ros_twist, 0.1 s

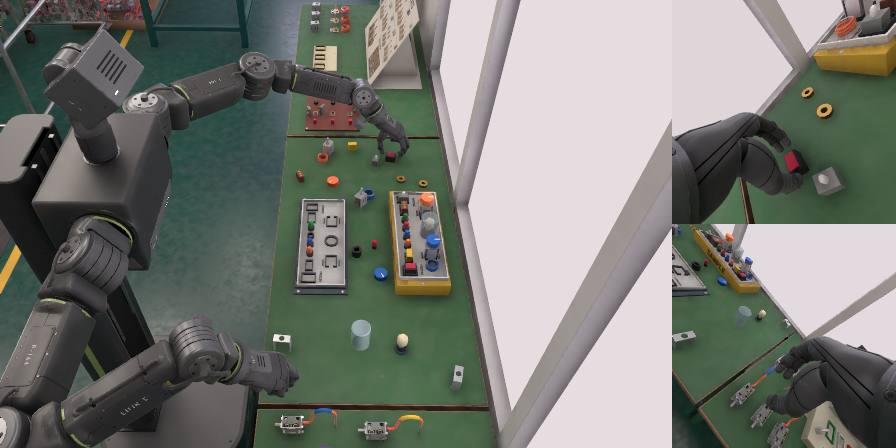R 389 -365 191, 0 0 -100, 97 25 0, 28, tips 12 19 104, 20 59 106, 5 60 105, -8 34 55, -18 33 50. L 656 444 31, 0 -1 -100, -98 20 0, 38, tips 12 -14 105, 20 -65 105, 5 -65 105, -8 -34 55, -18 -32 50. Base. Camera 498 -819 1090, 0 68 -74, 100 1 1

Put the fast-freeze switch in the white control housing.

right_twist: {linear: {x: 0.000, y: 0.000, z: 0.000}, angular: {x: 0.00, y: 0.00, z: 0.00}}
right_gripper: {position: 0.029}
right_thumb: {thumb_x: 0.000, thumb_y: 0.000, thumb_z: 0.000}
right_index: {index_x: 0.000, index_y: 0.000, index_z: 0.000}
right_middle: {middle_x: 0.000, middle_y: 0.000, middle_z: 0.000}
right_ring: {ring_x: 0.000, ring_y: 0.000, ring_z: 0.000}
right_little: {little_x: 0.000, little_y: 0.000, little_z: 0.000}
left_twist: {linear: {x: 0.000, y: -0.003, z: -0.020}, angular: {x: 0.00, y: 0.00, z: 0.00}}
left_gripper: {position: 0.037}
left_thumb: {thumb_x: 0.000, thumb_y: 0.000, thumb_z: 0.000}
left_index: {index_x: 0.000, index_y: 0.000, index_z: 0.000}
left_middle: {middle_x: 0.000, middle_y: 0.000, middle_z: 0.000}
left_ring: {ring_x: 0.000, ring_y: 0.000, ring_z: 0.000}
left_little: {little_x: 0.000, little_y: 0.000, little_z: 0.000}
cmd_vel: {linear: {x: 0.000, y: 0.000}, angular: {z: 0.00}}
